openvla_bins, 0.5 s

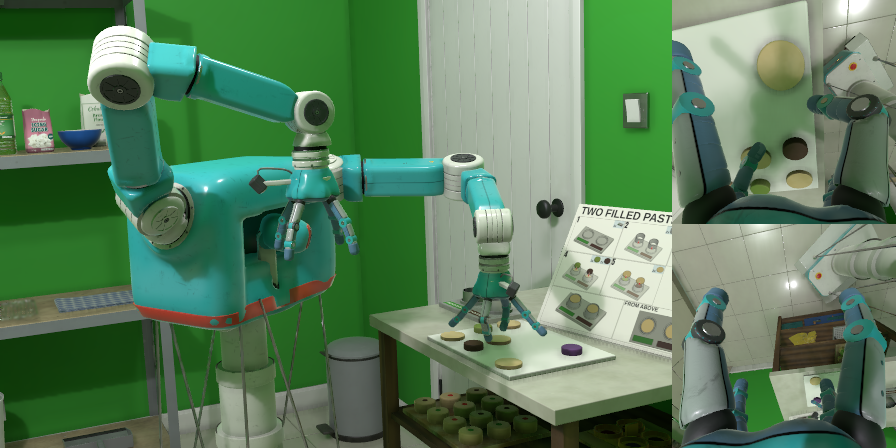R -33 35 1346, 5 99 15, 54 -15 83, 126, tips 0 -73 123, 72 0 123, 0 72 123, -72 0 123. L 317 215 1650, 6 99 14, -54 15 -83, 62, tips 0 38 119, 95 0 110, 0 -38 118, -94 0 111. Base. Camera 531, -5 -99 -14

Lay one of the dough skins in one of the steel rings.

128 128 128 128 128 128 255 128 128 128 128 128 128 128 128 128 128 128 128 138 145 96 128 128 128 126 128 128 128 128 128 128 128 128 128 129 128 129 128 128 128
